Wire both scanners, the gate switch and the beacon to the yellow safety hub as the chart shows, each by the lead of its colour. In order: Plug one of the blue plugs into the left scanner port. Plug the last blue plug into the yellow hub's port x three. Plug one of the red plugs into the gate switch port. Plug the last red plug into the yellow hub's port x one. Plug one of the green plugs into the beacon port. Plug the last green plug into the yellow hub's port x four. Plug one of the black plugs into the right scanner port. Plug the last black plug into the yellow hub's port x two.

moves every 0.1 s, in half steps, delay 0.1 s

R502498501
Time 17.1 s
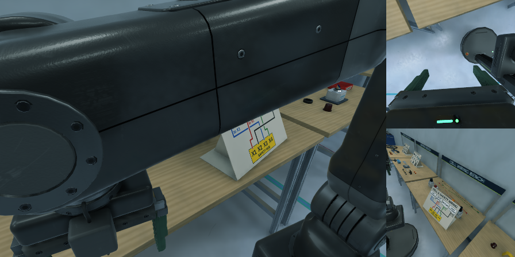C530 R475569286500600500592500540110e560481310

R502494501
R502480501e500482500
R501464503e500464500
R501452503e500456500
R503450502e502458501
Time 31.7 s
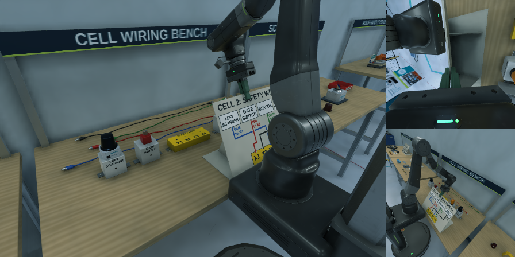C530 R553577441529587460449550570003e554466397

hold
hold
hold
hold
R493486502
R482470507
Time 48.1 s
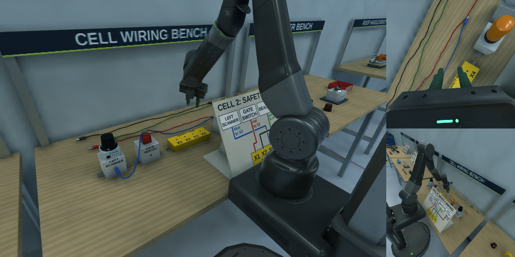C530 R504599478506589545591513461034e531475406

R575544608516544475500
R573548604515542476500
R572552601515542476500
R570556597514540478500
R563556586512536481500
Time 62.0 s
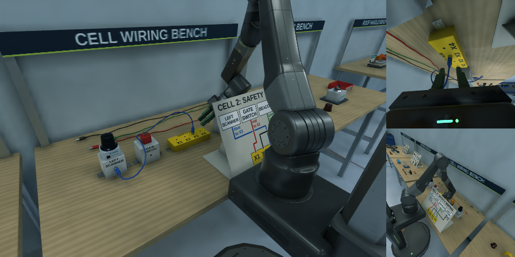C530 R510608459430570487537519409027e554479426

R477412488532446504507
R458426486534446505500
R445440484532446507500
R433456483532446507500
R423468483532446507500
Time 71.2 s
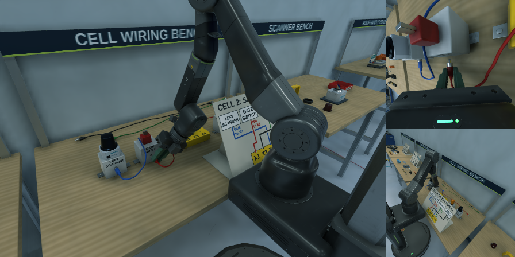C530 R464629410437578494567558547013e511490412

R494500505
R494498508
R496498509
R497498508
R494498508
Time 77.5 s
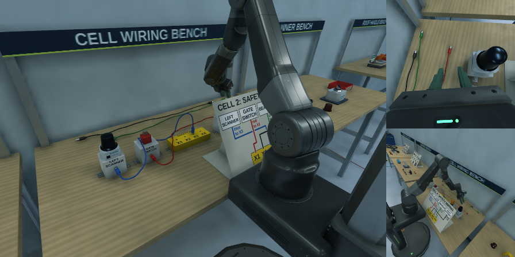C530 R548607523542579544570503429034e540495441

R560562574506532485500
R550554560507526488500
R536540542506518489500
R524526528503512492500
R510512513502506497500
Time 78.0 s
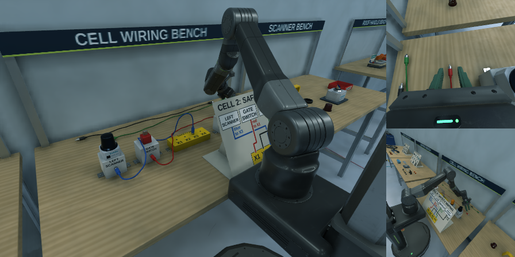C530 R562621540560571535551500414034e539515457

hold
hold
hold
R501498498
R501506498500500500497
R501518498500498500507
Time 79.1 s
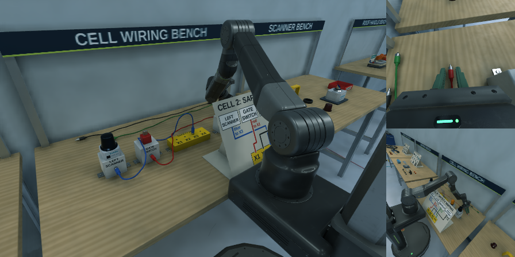C530 R563633541560571537553500415024e540523461

R500514497
R500504497
hold
R500498497500500500476
hold
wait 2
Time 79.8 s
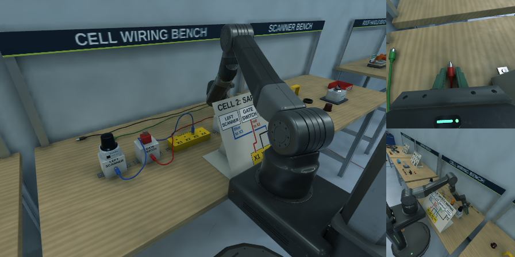C530 R563636541559571538554500416020e540524462

hold
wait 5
R498496496
hold
hold
hold
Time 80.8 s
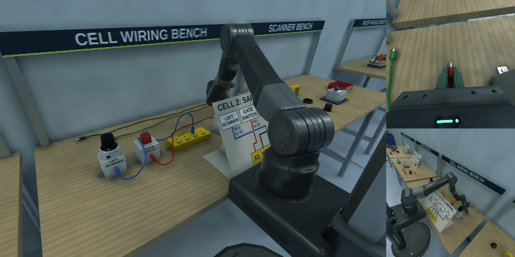C530 R563635541559571538554500416013e540524462

R496484495
R491466488496498502500
R481442476490494503500
R469426465485490504500
R454414451478486506500
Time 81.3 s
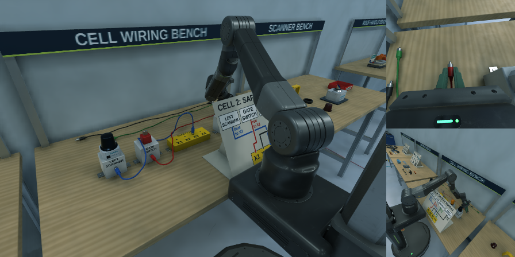C530 R559625537556574536558496418013e539514456

R442412437472482507500
R433416426468480509500
R430422420464478511500
R426430415462476511500
R422436410459474512500
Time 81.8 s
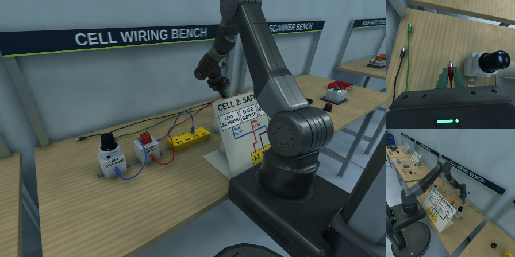C530 R541603518543587523574481435013e535493437

R419444408456472512500
R417450404455470514500
R417458401452470514500
R415464397451470516500
R414474394449468515500
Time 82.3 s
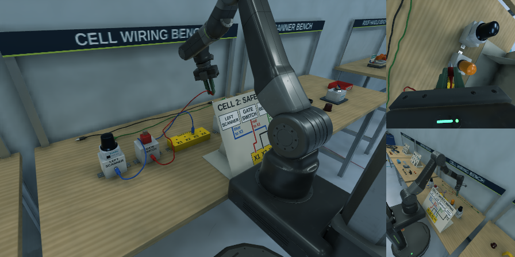C530 R519591492529596495590471468013e532485424

R414484394449466515500
R414500394448466516500
R420514393446466515500
R425534397446466515500
R430552403449468515500
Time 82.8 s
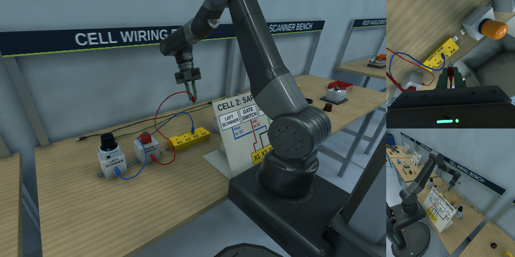C530 R494594462523586456597482515013e521489422

R442568417456472512500
R452578430462476511500
R466578442468480509500
R473572455477484508500
R484554468484490505500
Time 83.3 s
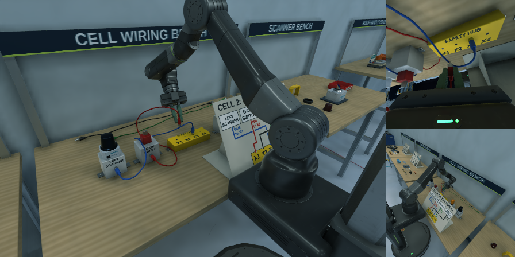C530 R484612448527573438593497536013e506505427

R491536478489494504500
R497516490
R500504497
hold
hold
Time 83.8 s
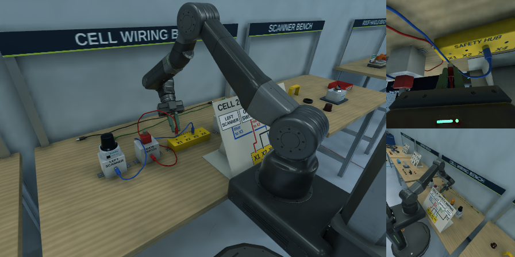C530 R482617445527571435592500539013e503509429

hold
R503500500
hold
R504500501
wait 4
R501500498
R500504500
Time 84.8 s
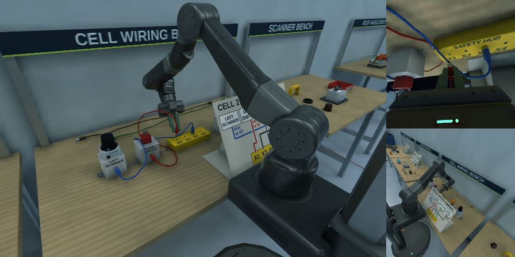C530 R483617445527571435592500539013e503509429

R499508502
R500510503
R500508503
R500508503
R502508501
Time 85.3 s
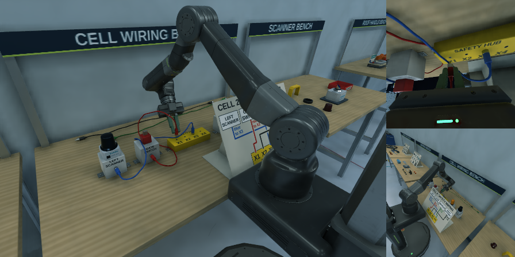C530 R482620446527571435592500539013e502511430

R503510500
R503510500
R501508498
R501508498
R501510498
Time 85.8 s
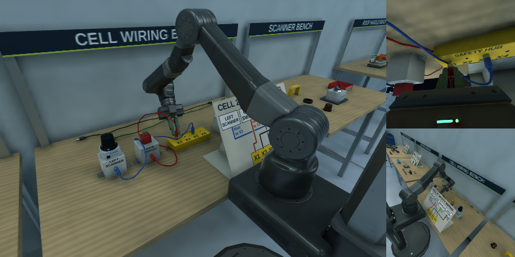C530 R482622446527571435592500539013e502513431

R500512500
R500512500
R501514498
R501516498
R501516498
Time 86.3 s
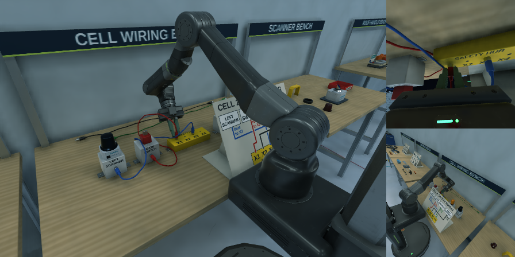C530 R482624446528570434592500539013e501515432

R500516500
R501498498500500500500
hold
hold
hold
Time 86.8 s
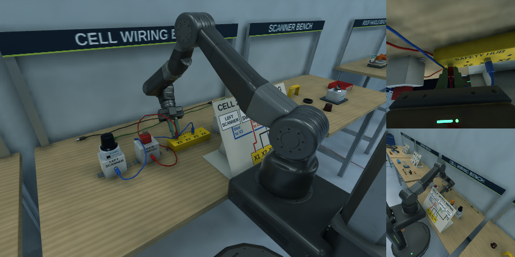C530 R482624446528570434592500539013e501515432

hold
hold
hold
hold
R501496498
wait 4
R501498498500500500515
R501498498500500500514
hold
hold
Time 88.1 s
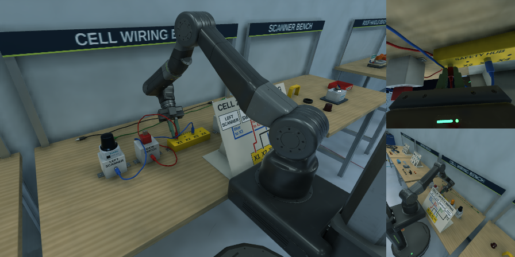C530 R482624446528570435592500539027e501514431

hold
hold
hold
R498490509
R493478520
R487460535
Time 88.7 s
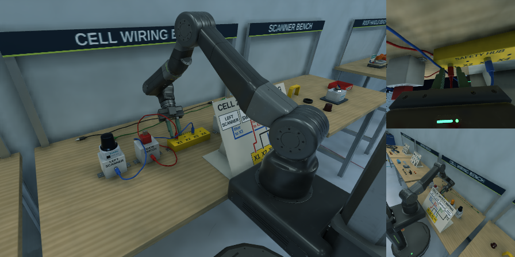C530 R482623447528570434592500539027e501515432

R480442547502500501500
R481422556508504506500
R483408560516508509500
R494402565522516507500
R502408571528522506504
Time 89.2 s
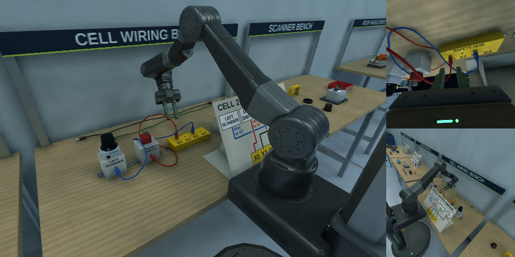C530 R477601464520578441594500533027e508507431

R511426586532532504500
R518448600533542502506
R525476608533548499500
R531500610534550495500
R533520609533550492500
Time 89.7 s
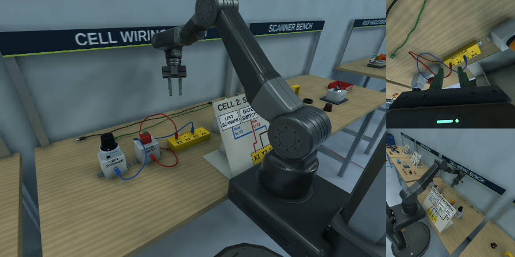C530 R481590488503592461600496499033e519501435

R536534609532550491500
R537546607533550489500
R539554606533550489500
R540558604534548488500
R539560601532546487500
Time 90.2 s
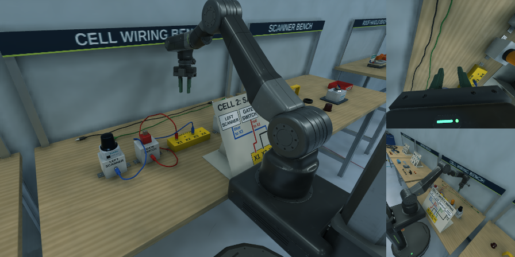C530 R491600517501599488588494452033e522509445

R534556588528540489500
R531548573524532491500
R522534551519524492500
R512524531512516494500
R505512514507506498500
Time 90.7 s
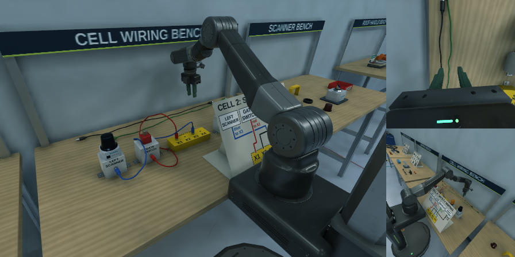C530 R499612538509599508568499427033e522520452

R503504502
hold
hold
hold
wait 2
R498498496
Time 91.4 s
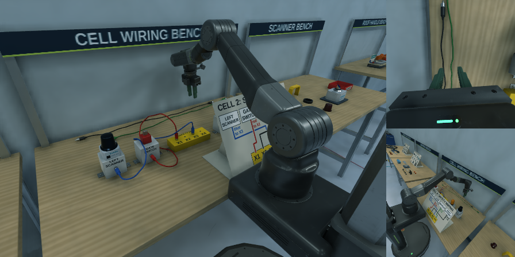C530 R500614539510599509567500426033e522520452

hold
R500498497
hold
hold
B500497500
B500489500
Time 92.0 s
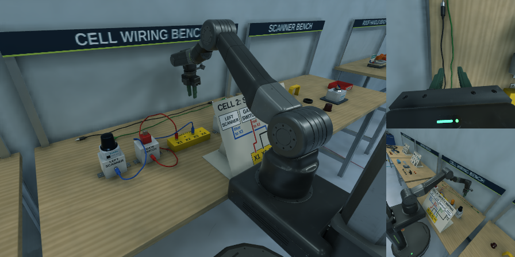C530 R500614539510599509567500426033e522520452

B499477500
B499464500
B499453500
B498445500
B498440500
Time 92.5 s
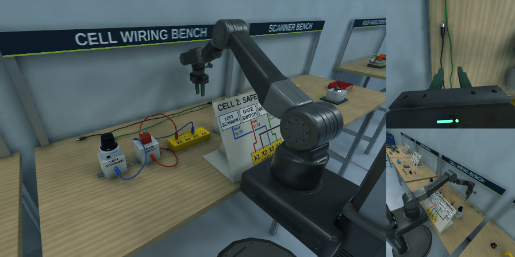C530 R516614550510599509567500426033e539520464

B498437500
B498436500
B498437501
B499441501
B499448500
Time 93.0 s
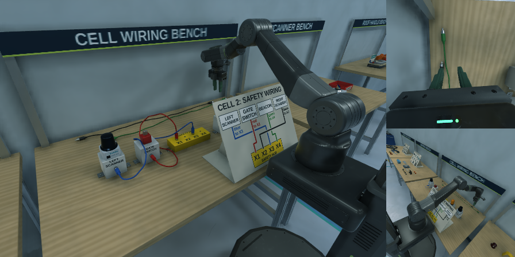C530 R544614569510599509568500426033e567520482

B499457500
B499468500
B499480500
R498498496 B500491500
hold
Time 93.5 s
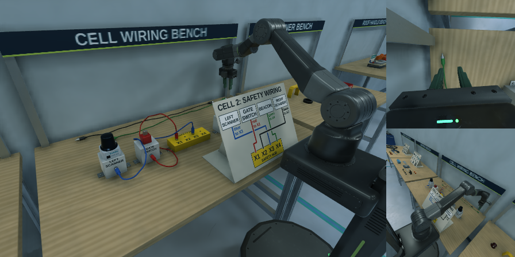C530 R557614578510599509568500426033e579520491

hold
hold
hold
hold
hold
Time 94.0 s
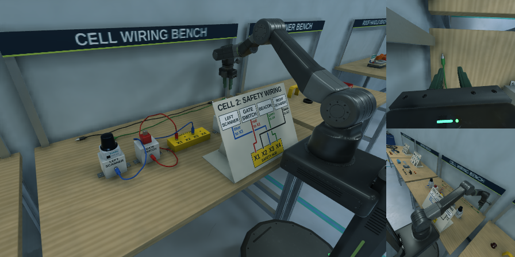C530 R557614578510599509567500426033e579520491

R498512503500500500503
R494528511500498500495
R490550520500496500500
R486564525500496500490
R488570523
R491564516502498501496
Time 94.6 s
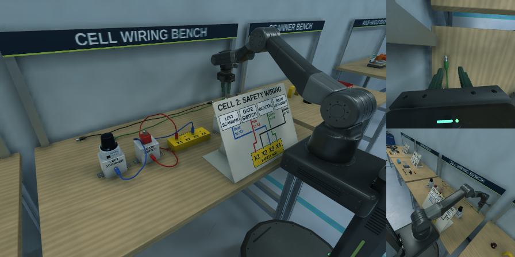C530 R554626583510599509569500428025e576535496

R495550506
R499536502
R501522498
R501510498
hold
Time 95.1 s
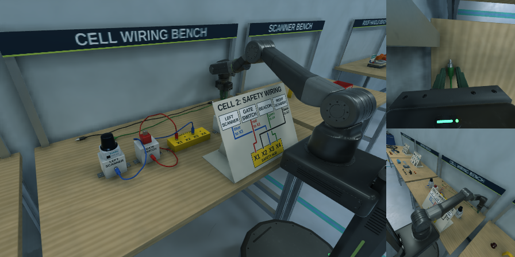C530 R553637584510599510570500428024e575542498

hold
R500498497500500500476
hold
hold
hold
hold
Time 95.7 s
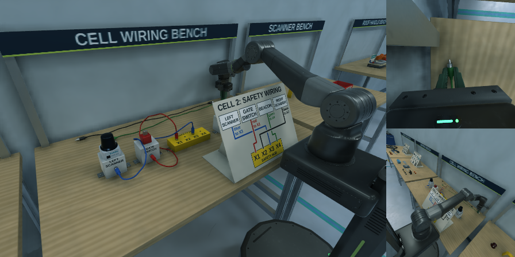C530 R553637584510599510570500428013e575542498

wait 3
R500482493
R495464486
R486438472502498501500
R477420458503496502500
R464406441503496502500
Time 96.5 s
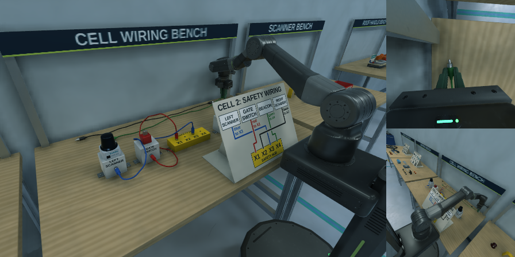C530 R551628581509599511570502429013e575529493

R454406428500494503500
R449412417499492502500
R450420410499490502500
R451426401496488502500
R456432395493488502500
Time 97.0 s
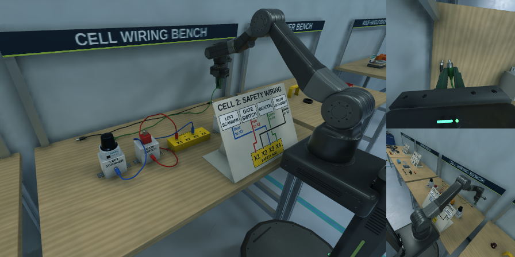C530 R538605560506599512575504435013e573505476

R464440388492484504500
R470446383490482503500
R479452377488478503500
R487458373485476504500
R500466370484472505500
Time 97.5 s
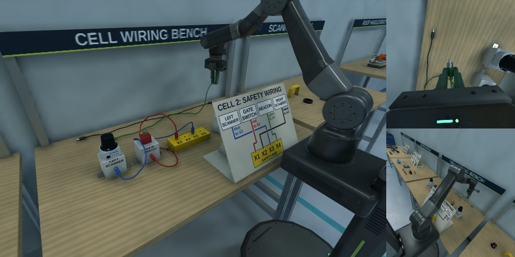C530 R529590529501600505585502448013e576487456

R509472367481468506500
R522480367477462508500
R531486368473458510500
R543498372468454513500
R552510379464452518500
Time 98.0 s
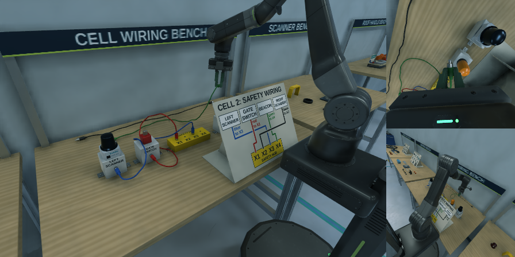C530 R533585493495599485598501479013e586475441

R558524396462452524500
R559538414464454528500
R554556438469458532500
R545572459474462535500
R536590479484468538500
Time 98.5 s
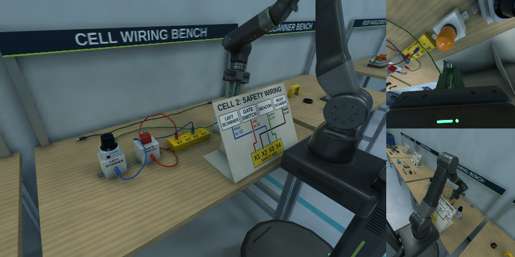C530 R548595470485587453595526518013e589476447

R526600492499474539500
R514598501517482538500
R504590505532490534500
R496570505540498527500
R492552504539502521500
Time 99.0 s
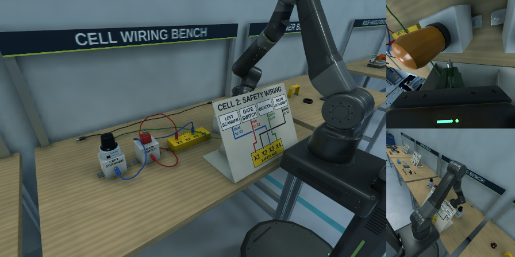C530 R551621469466584458577551539013e584485460

R490536503535504516500
R493528502529504512500
R496520502521504508500
R497512500515502506500
hold
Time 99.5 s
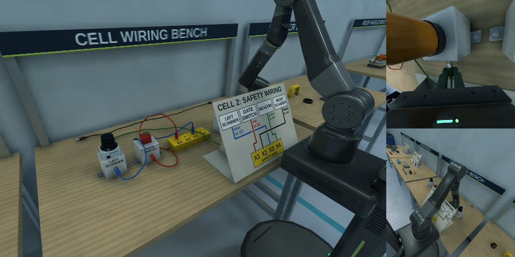C530 R549630470454587483572547551013e582486460

R501500498503500500500
hold
hold
hold
hold
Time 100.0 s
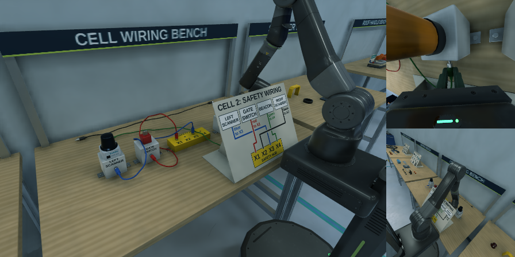C530 R549630470455588484572547551013e582486460

hold
R500498500
R498498503
R496498505
R495500506
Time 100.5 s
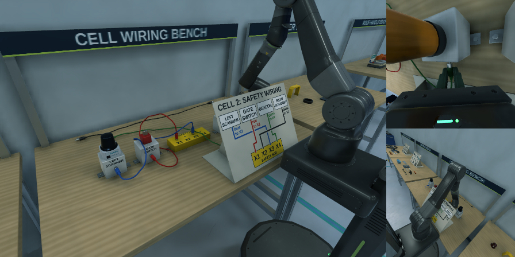C530 R548630471454588484572547551013e582486460

R495500506
R494498508
R493498510
R492498511
R492498511
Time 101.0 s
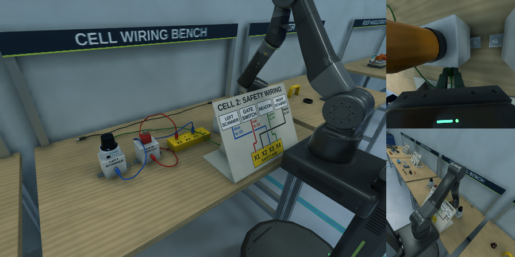C530 R547630472455588483572547551013e581487460

R490498513
R489498514
R490498513
R490498513503502502500
R500500500500500500500
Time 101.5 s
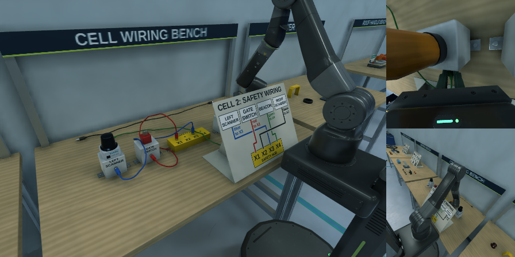C530 R547630473455588483572547551013e581487461

hold
hold
hold
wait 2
R501500498
R502500497
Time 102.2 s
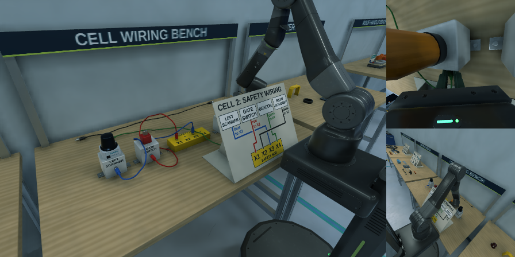C530 R547630473455588483572547551013e581487461

hold
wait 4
R501500498500500500514
R500500500
hold
hold
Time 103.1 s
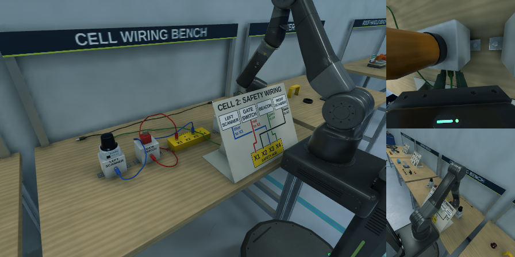C530 R547630473455588483572547551027e581487461

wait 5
R503498500
hold
hold
hold
R507486500
R513468502498500499500
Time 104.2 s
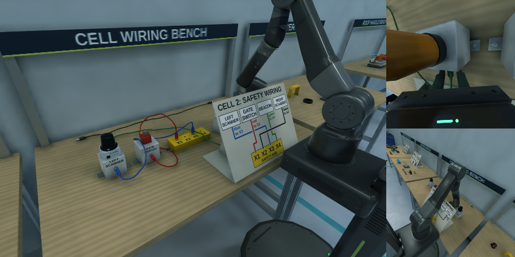C530 R547630473455588483572547551027e582486460

R518448506495496496500
R518434509491490496500
R510428510486484495500
R503430510483480492505
R498426506484476491500
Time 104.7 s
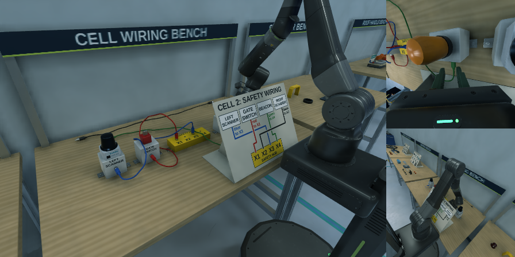C530 R550612476462587470569549554027e590478453

R490418503486472495506
R474406501492468504500
R453398503495464514500
R424412505502460524500
R397436508508460533500
